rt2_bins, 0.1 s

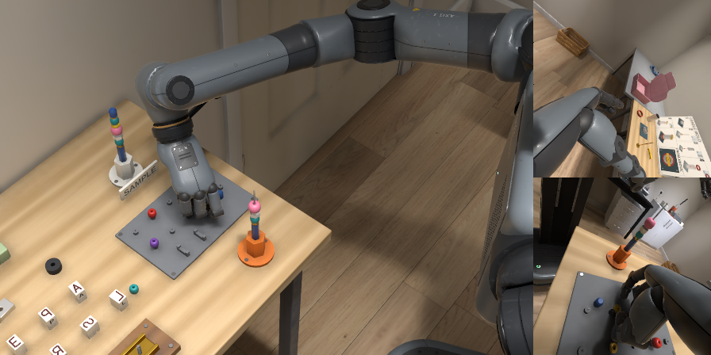R 579 -31 18, 2 -1 -100, -65 76 -3, 10, tips 18 28 107, 26 65 109, 6 44 75, -13 40 67. L 246 505 343, 95 -18 -27, -7 -92 39, 96, tips 17 13 122, 29 -106 123, 6 -107 125, -18 -107 121. Base. Camera 227 724 1099, 19 -60 -77, -95 -30 0

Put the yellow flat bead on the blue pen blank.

0 128 128 126 128 128 128 228 128 128 128 128 128 128 128 128 128 128 128 128 128 128 128 128 128 128 0 128 128 128 128 128 128 128 128 128 128 128 128 128 128 128
